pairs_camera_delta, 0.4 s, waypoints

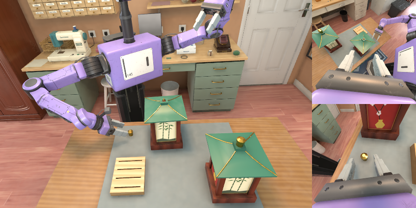R -164 125 948, 75 29 60, 38 54 -75, 56. L 190 -308 777, -49 87 9, -65 -43 63, 56. Base. Camera 733, -7 -79 -61

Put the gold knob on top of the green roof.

R: position x=+34 y=+13 z=+28 rotation rx=+0.3 ry=-0.5 rz=+0.0 | L: position x=+0 y=+0 z=+0 | base forward=+0 left=+0 turn_left=+0.0
